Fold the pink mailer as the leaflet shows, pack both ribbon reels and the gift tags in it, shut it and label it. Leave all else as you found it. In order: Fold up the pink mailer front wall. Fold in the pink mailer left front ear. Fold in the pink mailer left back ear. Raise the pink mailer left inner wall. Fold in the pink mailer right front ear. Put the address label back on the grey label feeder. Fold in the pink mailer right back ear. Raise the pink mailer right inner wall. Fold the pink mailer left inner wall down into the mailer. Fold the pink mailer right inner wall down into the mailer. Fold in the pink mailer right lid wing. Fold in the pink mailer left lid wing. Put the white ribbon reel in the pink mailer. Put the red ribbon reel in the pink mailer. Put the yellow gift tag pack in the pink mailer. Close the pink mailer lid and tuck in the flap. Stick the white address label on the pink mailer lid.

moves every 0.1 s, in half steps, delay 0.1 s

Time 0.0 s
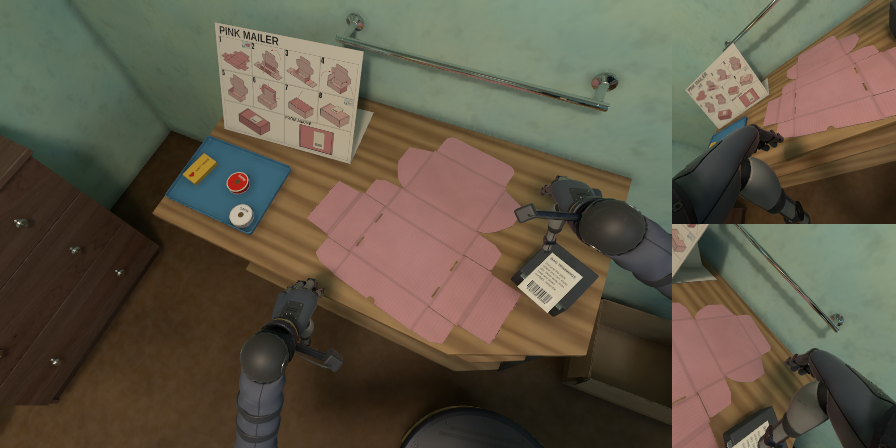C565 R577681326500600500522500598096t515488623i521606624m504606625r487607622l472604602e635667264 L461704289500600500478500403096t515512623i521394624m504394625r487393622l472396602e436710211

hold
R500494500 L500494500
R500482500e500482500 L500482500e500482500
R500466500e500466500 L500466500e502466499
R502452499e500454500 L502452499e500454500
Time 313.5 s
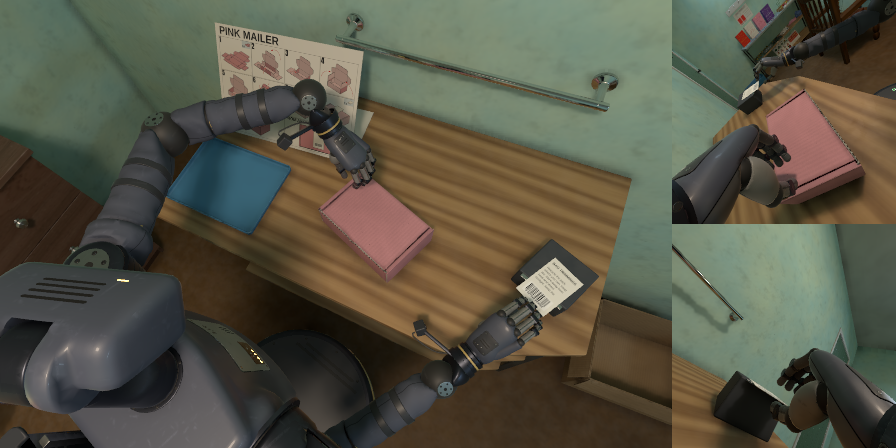C565 R568716293576542550535409523024t515527624i521566625m504567625r487567622l472569609e457727221 L483705371500600500427500568024t515473625i521434625m504434625r488433622l472431609e390657377

R531502517e536504509
Re518502505
hold
hold
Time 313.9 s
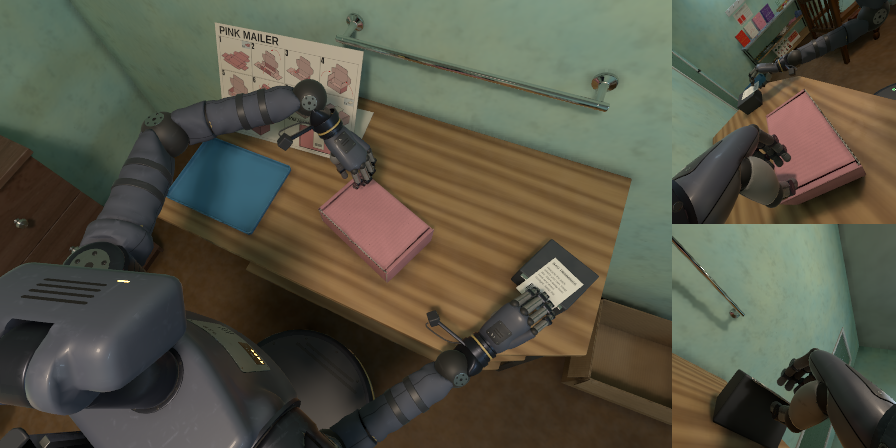C565 R575717297576542550535409523024t515527624i521566625m504567625r487567622l472569609e464728225 L483705371500600500427500568024t515473625i521434625m504434625r488433622l472431609e390657377

R500500500t500504500i500495500m500496500r500494500l500495500
hold
Rt500504500i500494500m500495500r500494499l500495500
Rt500503500i500494500m500495500r500494499l500495500
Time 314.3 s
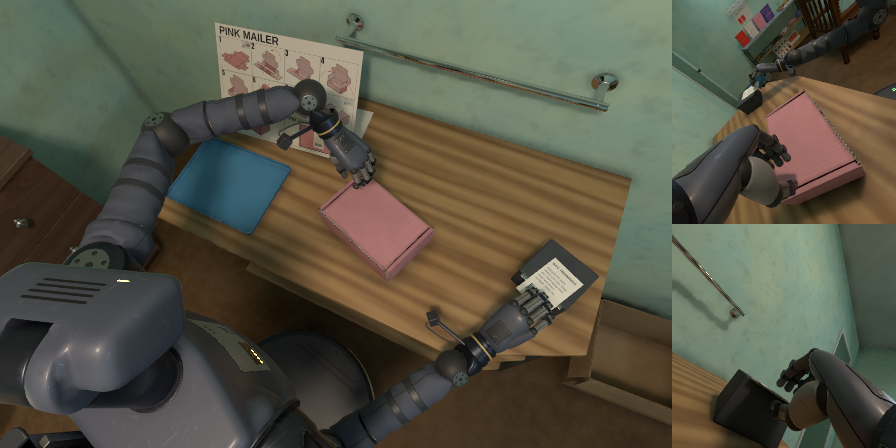C565 R575717297576542550535409523018t515530624i521562626m504564625r487562622l472565609e464728225 L483705371500600500427500568024t515473625i521434625m504434625r488433622l472431609e390657377

Rt500503500i500494500m500495500r500494500l500495500
Rt500503500i500494500m500495500l500494500 L500500500
Rt499504500i500494500m500495500r500495500l500494500
Rt499504500i500495499m500495500r500495500l500494500
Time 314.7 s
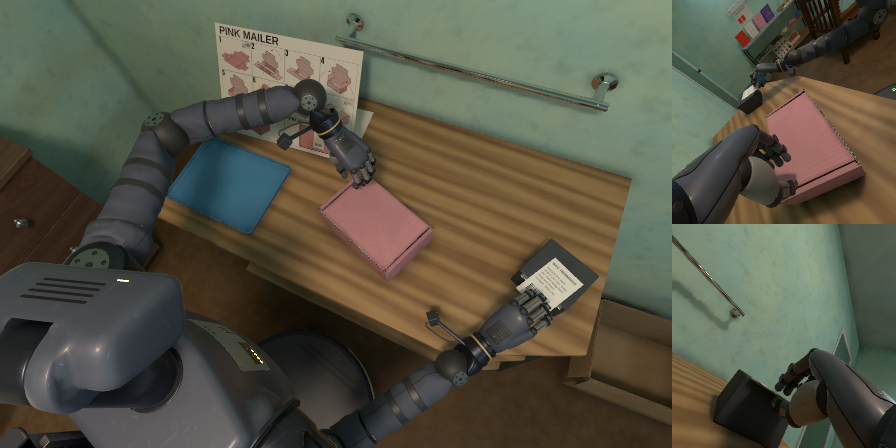C565 R575717297576542550535409523006t516534624i521555626m504557625r487555622l472558609e464728225 L483705371500600500427500568024t515473625i521434625m504434625r488433622l472431609e390657377

Rt500504500m500495500
Rt500501500m500500499r500497500l501496500
Rt501504498i500496499m500500499r500496500l501496500
Rt501509497i500494498m500499499
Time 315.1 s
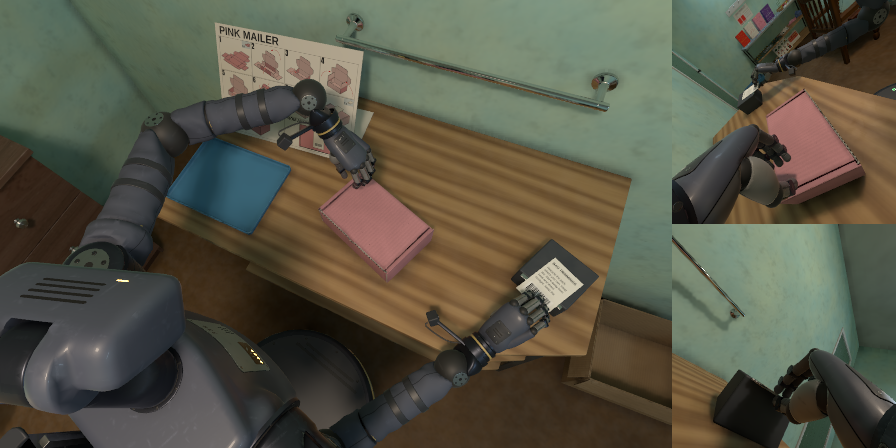C565 R574717297576542550535409523001t515536625i521552625m504553625r487551622l472552610e464728225 L483705371500600500427500568024t515473625i521434625m504434625r488433622l472431609e390657377

R499500498t501512496i499493497r501497499
R495496496i499494498r501496498
R492492496i499493498m500499500
R490488492
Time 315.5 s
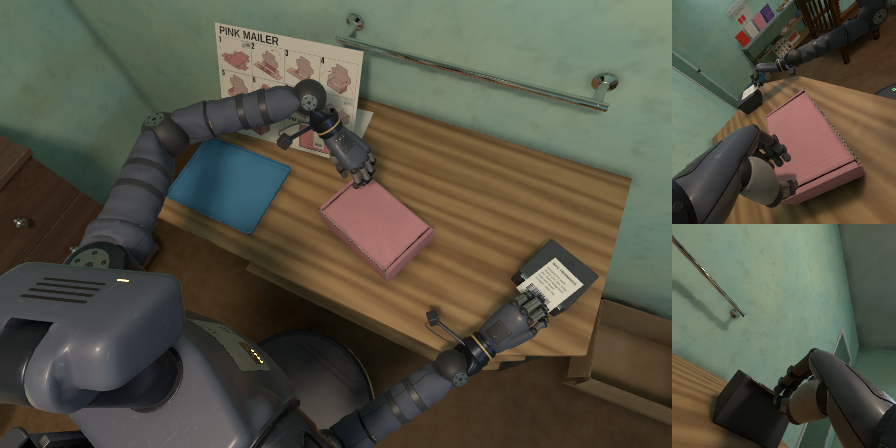C565 R574717297576542549535409523000t515538624i521551626m504553625r487550623l473549609e464728224 L483705371500600500427500568024t515473625i521434625m504434625r488433622l472431609e390657377

R487484492i499492497m500497499
R490478492
R496474498
R500476500
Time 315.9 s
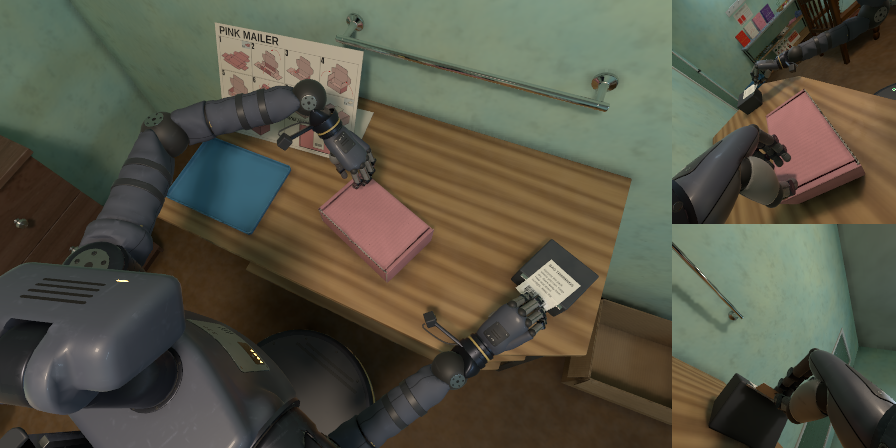C565 R573713295576542550535409523000t515540623i520550625m504552625r488546621l473549609e465728219 L483704371500600500427500568024t515473625i521434625m504434625r488433622l472431609e390657377

R499478498
R499486498
hold
hold
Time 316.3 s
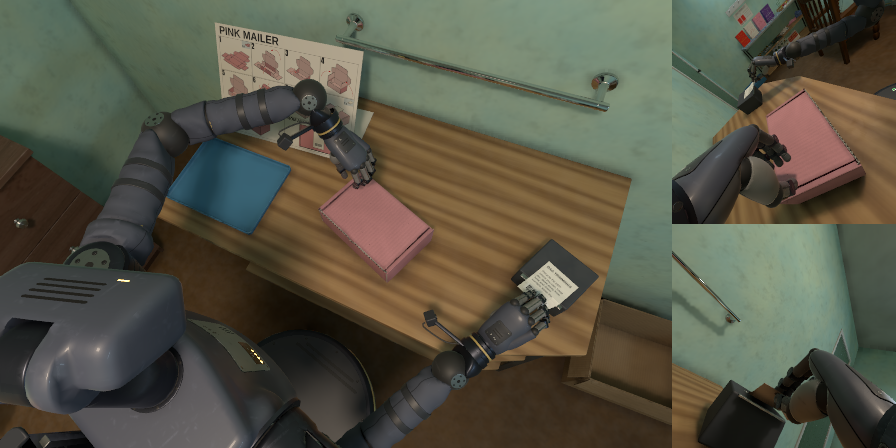C565 R572709295576542549535409523000t515540623i520550625m504552625r488546621l473549609e467728217 L483705371500600500427500568024t515473625i521434625m504434625r488433622l472431609e390657377

hold
hold
hold
R500500497m501496498
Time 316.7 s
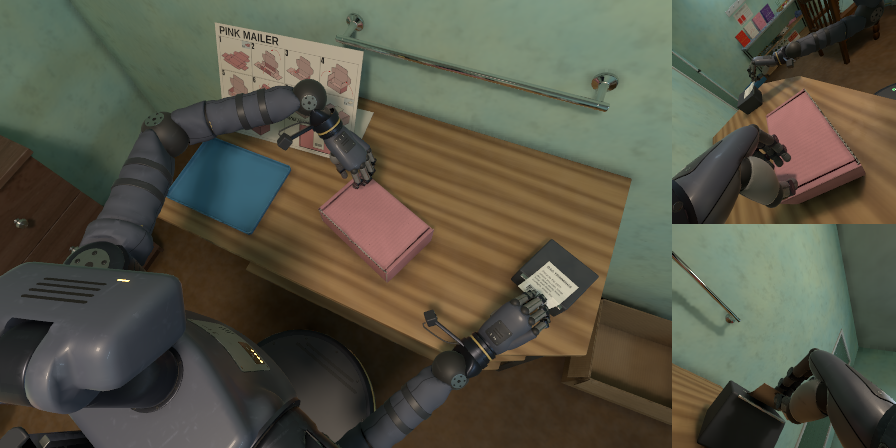C565 R572709295576542550535409523000t515540623i520550625m504552625r488546621l473549609e467728217 L483705371500600500427500568024t515473625i521434625m504434625r488433622l472431609e390657377

hold
hold
R500498500
hold
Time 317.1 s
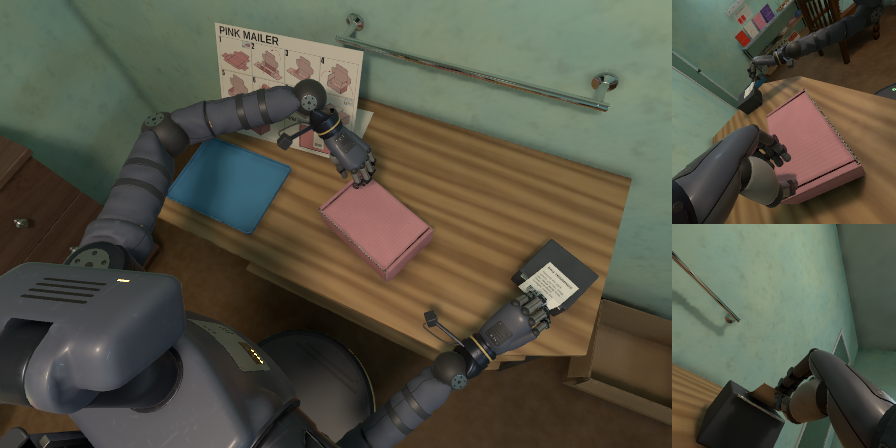C565 R573709295576542550535409523000t515540623i520550625m505552625r488546621l473549609e467728217 L483705371500600500427500568024t515473625i521434625m504434625r488433622l472431609e390657377

hold
hold
hold
Re504500495
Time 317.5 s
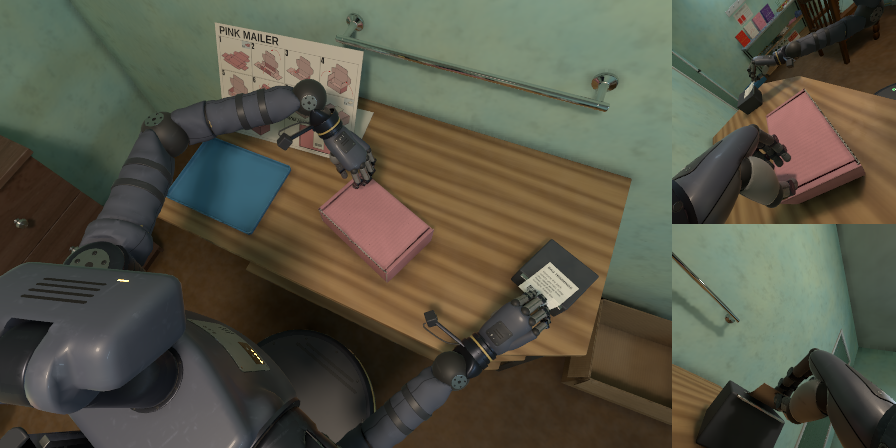C565 R573709295576542550535409523000t515540623i520550625m505552625r488546621l473549609e467728217 L483705371500600500427500568024t515473625i521434625m504434625r488433622l472431609e390657377

Re509500489
Re511500485
R494476499502498499500e531496464
R487434499504498495500e562488435
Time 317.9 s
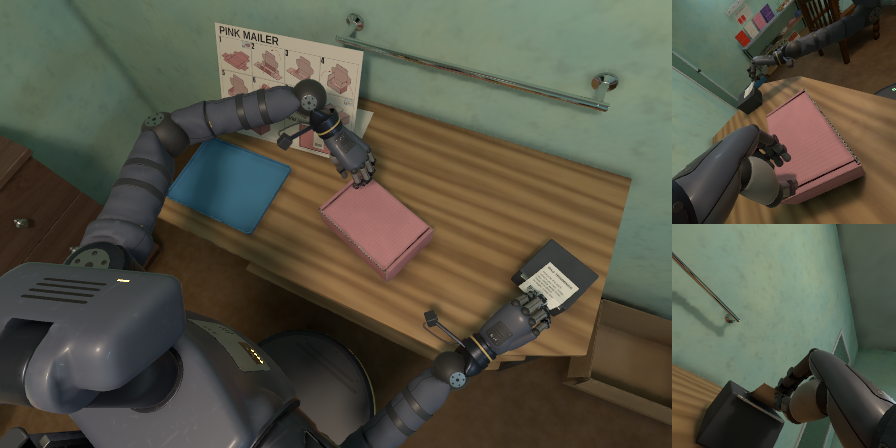C565 R572709295576542550535409523000t515540623i520550625m505552625r488546621l473549609e471727212 L483705371500600500427500568024t515473625i521434625m504434625r488433622l472431609e390657377

R465418510504496495500e565484435
R433434527504494495500e531490464
R412458542504496495500e500498490
R403476550505496494500t501508498m500496498e493500500
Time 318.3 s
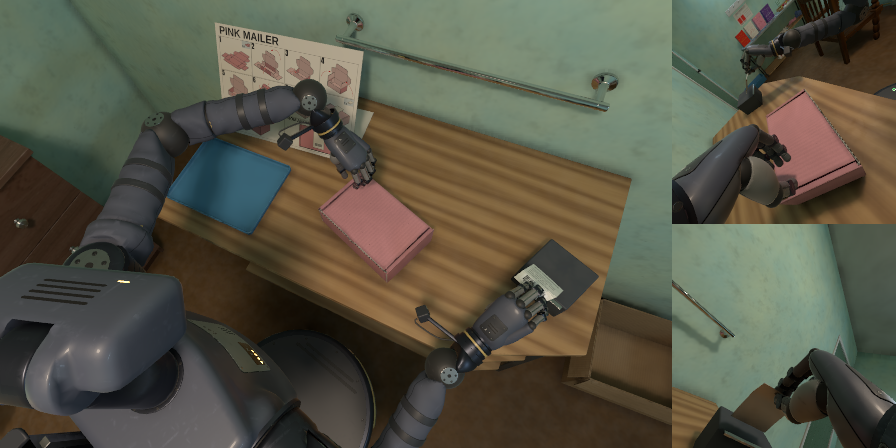C565 R563694299576538553531407521000t515540623i520550625m505552625r488546621l473549609e478725204 L483705371500600500427500568024t515473625i521434625m504434625r488433622l472431609e390657377

R403488553505496494500e495502503
R403494553504494495500e496502508
R402496551504494495500e498504514
R402498551505494494500e505504518
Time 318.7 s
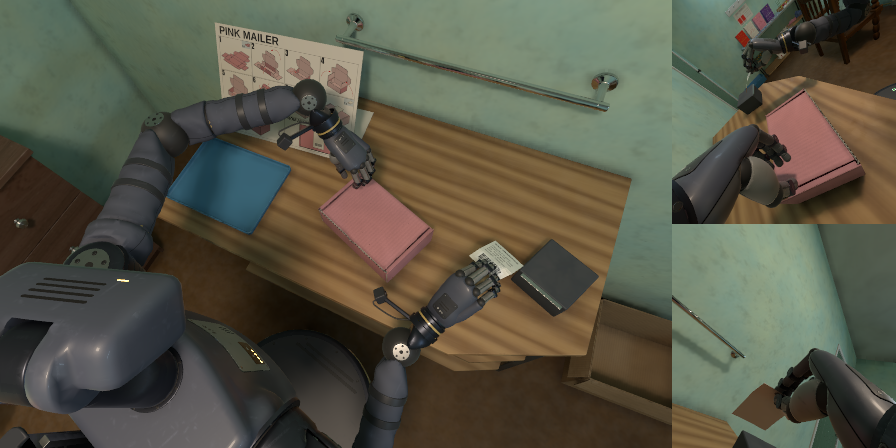C565 R542691310576533556527406519000t515539624i520550625m504552624r488546621l473549609e477726205 L483704371500600500427500568024t515473625i521434625m504434625r488433622l472431609e390657377

R403500553504496492500e516504526
R404502555503494493500e528504534
R405504556504494495500e525504543
R405506556504494495500e525504553
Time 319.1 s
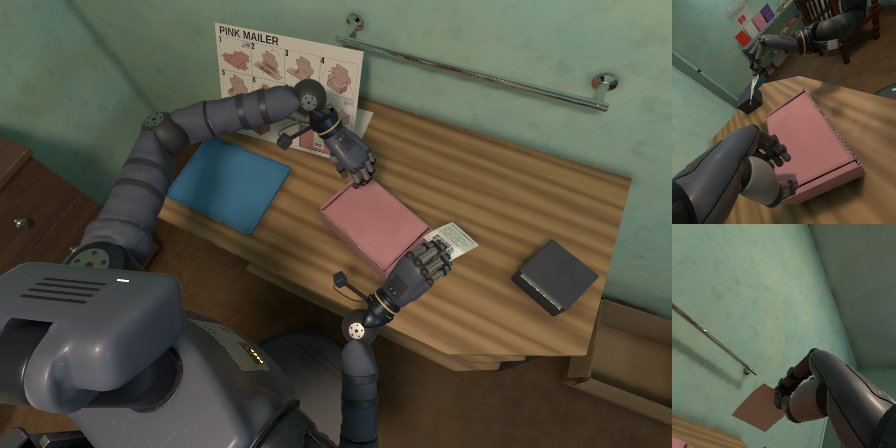C565 R523691320575528559522404517000t515539624i520550625m504552624r488546621l473549609e480727210 L483705371500600500427500568024t515473625i521434625m504434625r488433622l472431609e390657377

R406508558504494495500e526502565
R411514562504494495500e506502569
R423518564504496495500e481502564
R436522559502496496500
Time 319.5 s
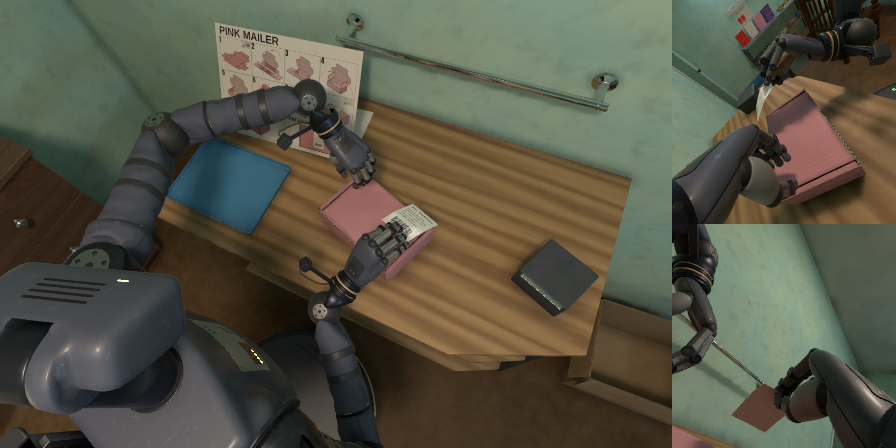C565 R501693334574523563517403514000t515539624i520550625m504552624r488546621l473549609e482727226 L483705371500600500427500568024t515473625i521434625m504434625r488433622l472431609e390657377

R458518541502496496500
R482510520
hold
hold
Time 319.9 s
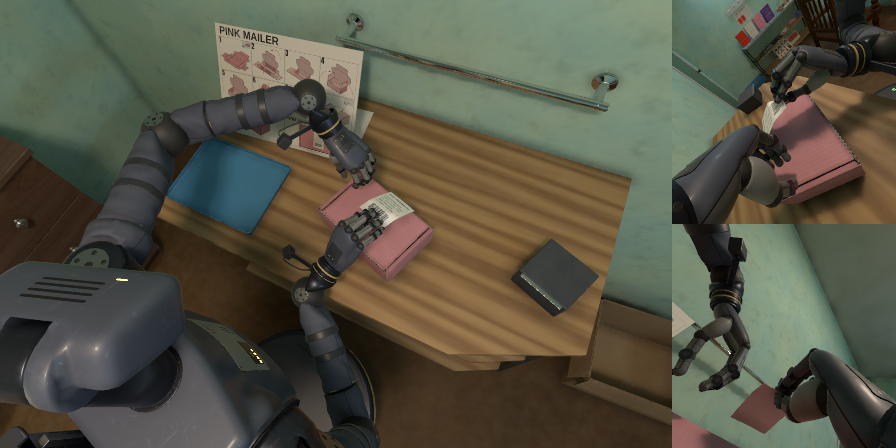C565 R494696342574520564515402513000t515539624i520550625m504552624r488546621l473549609e480727232 L483705371500600500427500568024t515473625i521434625m504434625r488433622l472431609e390657377

hold
R493522497496500505500
R488542496495500506500
R484544494495500506500
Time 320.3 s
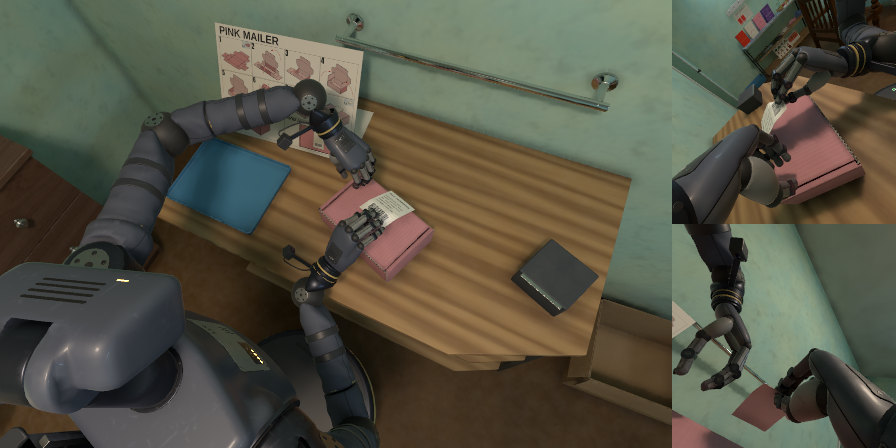C565 R493700341573523564517403515000t515539624i520550625m504552624r488546621l473549609e478727230 L483705371500600500427500568024t515473625i521434625m504434625r488433622l472431609e390657377

R487538492493500507500 L504500495
R486536488494500509500 L527502472
R486534488493500507500 L550504443
R489530488493500507500i500494498 L564506428e559498493
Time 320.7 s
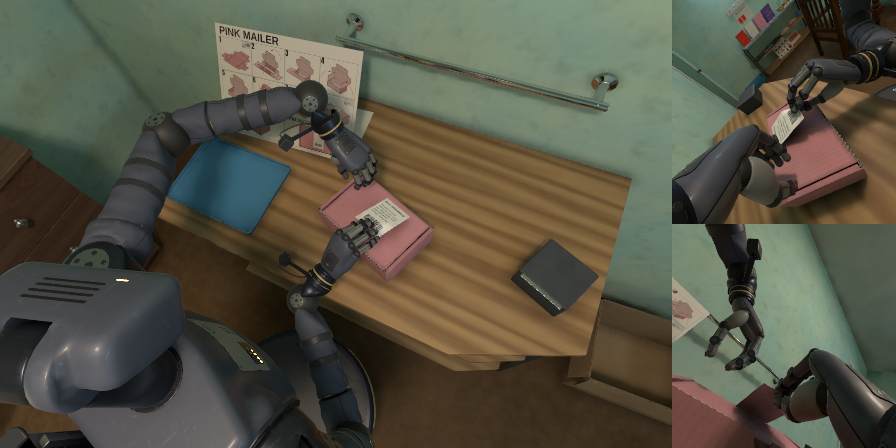C565 R490708340572529563522404519000t515539624i520550625m504552624r488546621l473549609e476728227 L486705367500600500427500568024t515473625i521434625m504434625r488433622l472431609e395657376

R490526490495500506500 L564506428500502500500e559496490
R494516495498500504500 L557512436e555502488
L549522444
R500500500 L532534465
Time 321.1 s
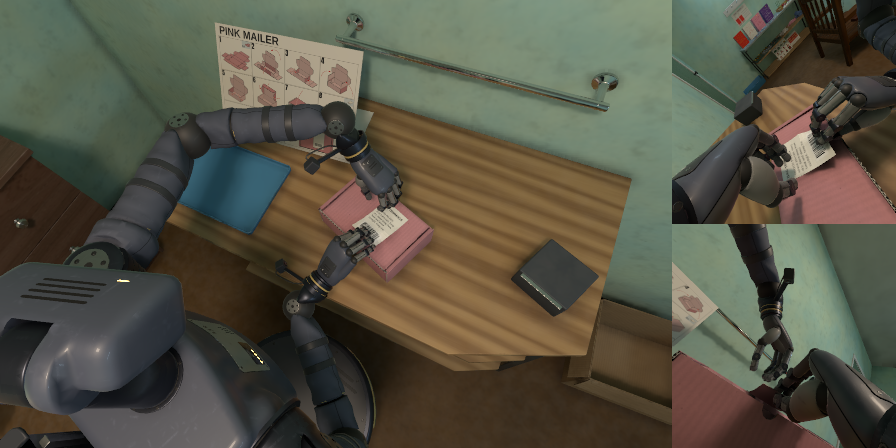C565 R488713338571533562525406522000t515539624i521551626m504551624r487546621l473549609e474728226 L499707352500600500428500569024t515473625i521434625m504434625r488433622l472431609e407658374

L514542485
L503544498
L500538500
L497524500
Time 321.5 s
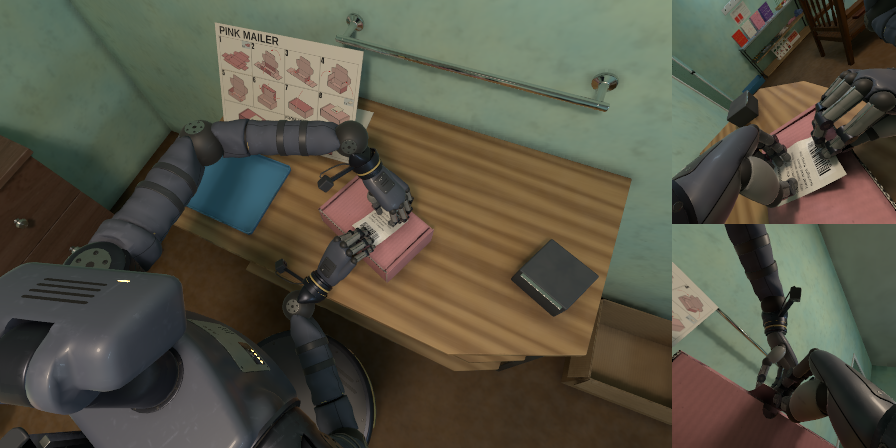C565 R488713338571534562525406522000t515539624i521550626m504551624r487546621l473549609e474728226 L502715349500600500428500569024t515473625i521434625m504434625r488433622l472431609e409662372

L497524500t499500500
hold
hold
R500498500498500501500t500504499i500497499m500499499
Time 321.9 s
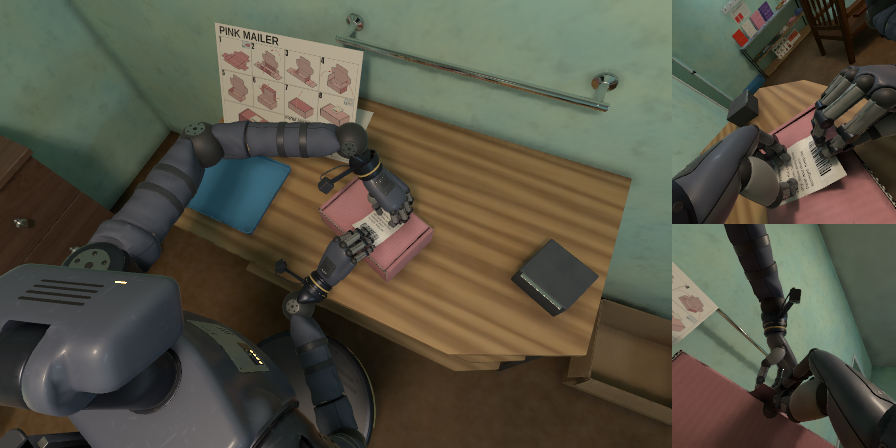C565 R488713338571533562525406522000t515539624i521550626m504551624r487547621l473549609e474728226 L503715349500600500427500569024t515473624i521434625m504434625r488433622l472431609e409662372

R500494500496500505500t500501500i500499500m500500501r500499500 Li501499500
R500492500491500511500t500499500i500502500m500502500r500502500l500502500 Li501498500
R500492500484498519500t500498499i500506501m500503500r500504500l500503500 Lt499499500
R499494498479494522500t500497499i500506501m500505500r500505500l500504500
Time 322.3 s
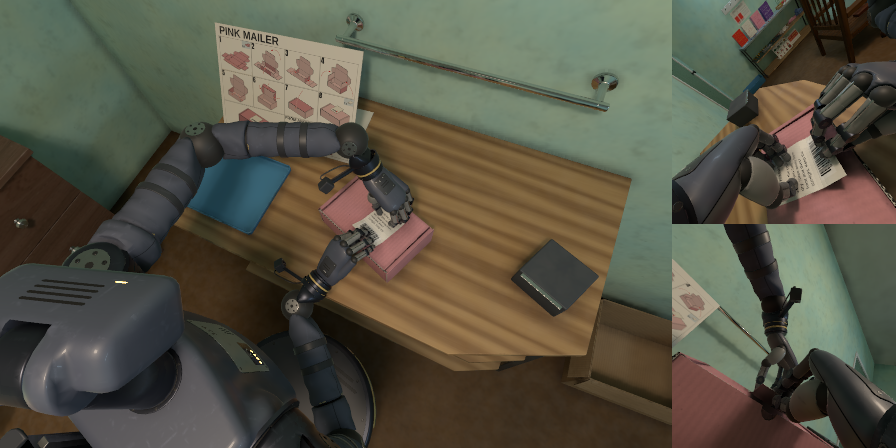C565 R488712338569540560530408527000t515536625i521549625m504552624r487548621l473550609e471728225 L503715349500600500427500569025t516473624i521434625m504434625r488433622l472431609e409662372

R497494495477490523500t499494499i500514500m500509500r500512500l499510500 Lt499497500i499500500
R493494493477486523500t499493499m500509501l500513500e490500490 Lt500493499i499503500m500502500
R490494490477486523500t499494499i500509499r500508500l500509500e510500498 Lt500490498i500504499
R486494488477484523500t499494500r500505501l500506500e513500501 Lt500493498m500501500
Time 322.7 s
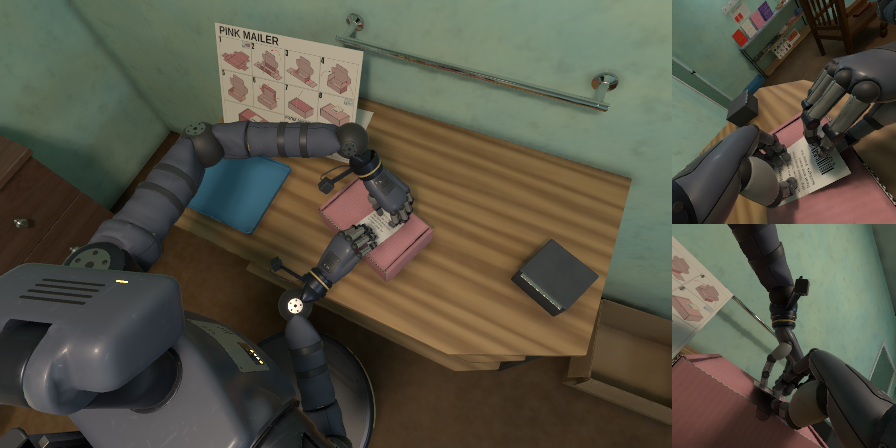C565 R487712337556560557542420543016t515530624i521561625m504561625r487559621l473562609e469728224 L503715349500600500428500569019t516469623i521436625m504436624r488433622l472431609e409662372

R484494487478484520500e517500503 Lt499497499i500501500
R480494485481484515500r500502500e527500503 Lt499503501i500498501m500497501
R480494482486486512500t501502500m500501500e526500499 Lt499504502
R478490479489486508500t501505500 Lt499506502
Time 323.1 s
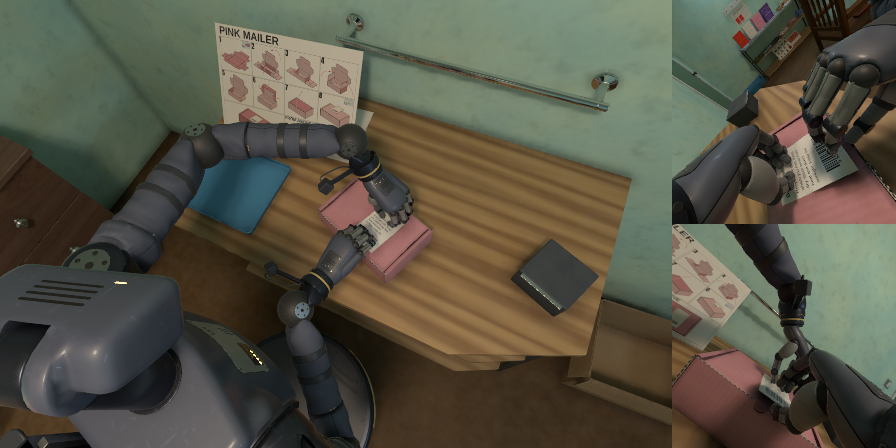C565 R483711333541574553546433559023t514525624i521563626m504563625r487563622l473566609e473728224 L503715349501600499428501569011t516464622i521438624m504438623r488433622l472431609e409663372

R474488477492486506500 Li500497502m500497502
R482492485495492503500 Lt499507502
R495498496
R501500502 Li500496501
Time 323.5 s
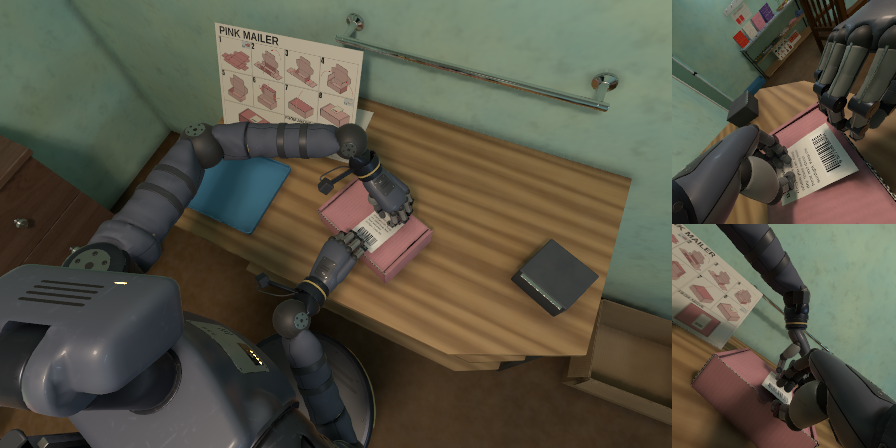C565 R478709329535578552543438565018t515530624i521563626m504564625r487564621l473566609e473728222 L503715349501600499428501569012t516465623i521439624m504437624r488433622l472431609e409662372

Lt499507502
Li500495501
hold
R503502505
R503504505 Lm500497501
hold
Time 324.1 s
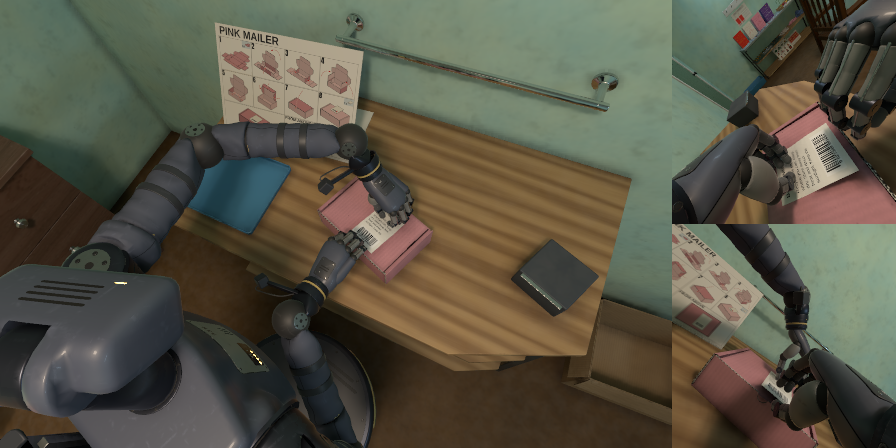C565 R479710329535578552544438565018t515530624i521563626m504564625r487564621l473566609e473728222 L503715349501600499428501569012t516465623i521438624m504437624r488433622l472431609e409662372

R502502503
hold
hold
R503486500490480502500t500491500i500509500m500509500r500509500l500509500 L498500504
R503470498479462505500t500483500i500517500m500513500r501514500l500513500e578494531 L498482504
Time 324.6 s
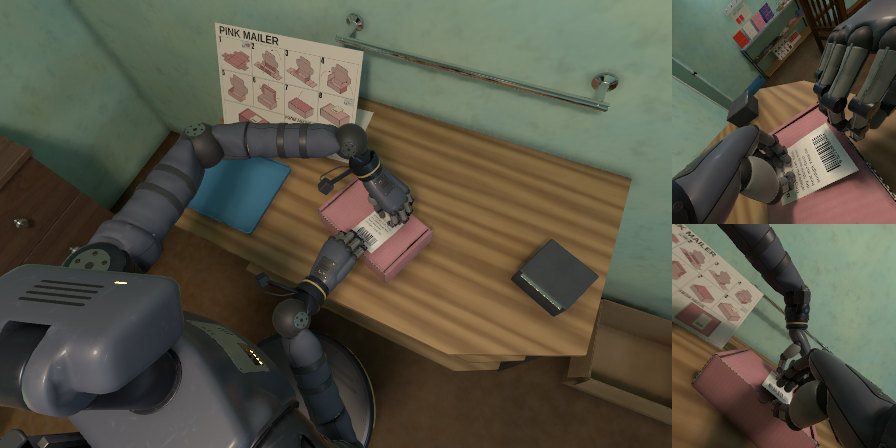C565 R479709330532580551541440569022t515528624i521565626m504566625r487566621l472568610e475728223 L502715349500600500428500569017t516467623i521436625m504435624r488433622l472431609e409662372

R508462494476454507500t500476500i500522500m500519500r501520501l500520500e624482548 L505470507
R512466489476454504500i500517499m500516500e628470547 L509470509t500502500
R519470485476454504500m500512500r500512500e613464533 L514490512
R523476481475454506500l500504499 L518508515t500501500
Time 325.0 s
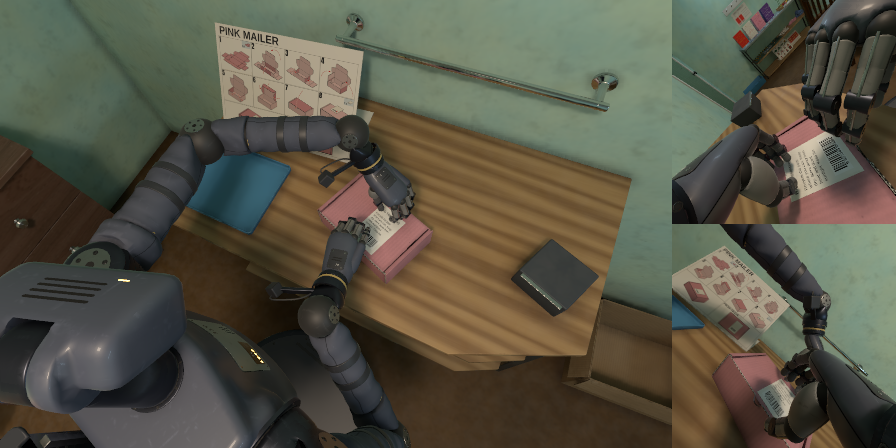C565 R480702327513589544516455588067t515505624i521588625m504587625r488586622l472588609e500723232 L504710351500600500428500569023t515472624i521434625m504434625r488433622l472431609e410660372

R527480483475454506500i500501500e602452514 L512530511
R531482481476454504500e601444505 L505544504
R541482474479462505500e586448491 L500534500
R550480467485472506500 L496518498
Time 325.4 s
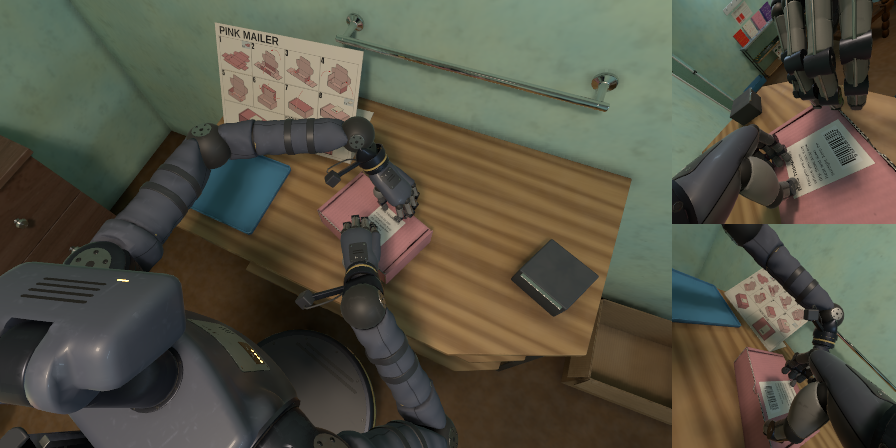C565 R486698322499595530487470595070t515504624i521589625m504589625r488590622l472591609e520712233 L506715352500600500428500569024t515473624i521434625m504434625r488433622l472431609e412662371

R565480460491484504500 L497502500
R575476450 L497484500e493486505
R578474443 L485472489e482480510
R575474443 L470470475
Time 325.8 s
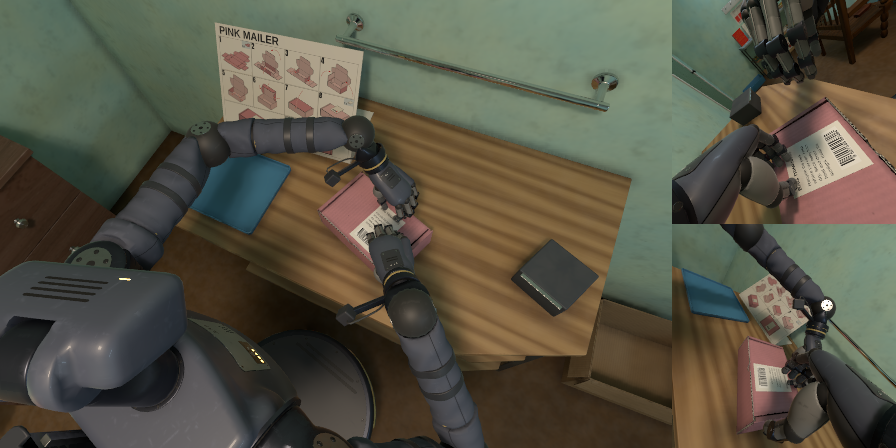C565 R502693312496597526481474595070t515504624i521589625m504589625r488590622l472591609e530704220 L505712351500600500428500569024t515473624i521434625m504434625r488433622l472431609e411660372

R567478449 L454488459
R556482461 L447510456
R534490479 L464534469500500500500
L485542489
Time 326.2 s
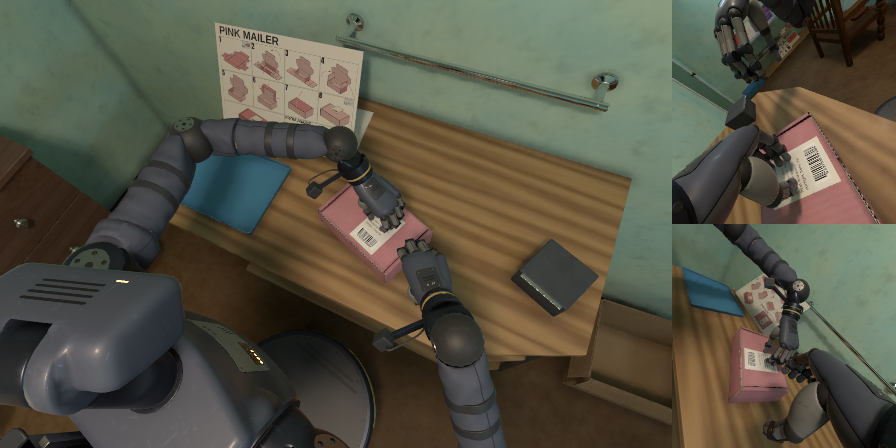C565 R513689303495596526481474595070t515504624i521589625m504589625r488590622l472591609e533698208 L496713343500600500428500569024t515473624i521434625m504434625r488433622l472431609e402661374

L499532498
L500514503
L498498501e501492502
L498482501e498484504
